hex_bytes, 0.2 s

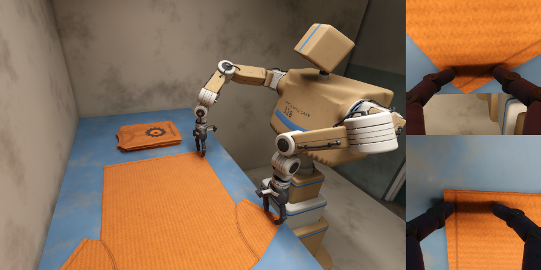R 11 640 997, 0 100 0, 35 0 -94, 45, tips 0 -31 146, 0 30 146. L 278 639 583, 0 100 0, -35 0 94, 45, tips 0 32 146, 0 -30 147. Base. Camera 662, 2 47 88, 100 -4 0

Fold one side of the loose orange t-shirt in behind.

7FC80C83B80B7FA800A3E800800800800800800806804846800800800A45800800800800800800800800800
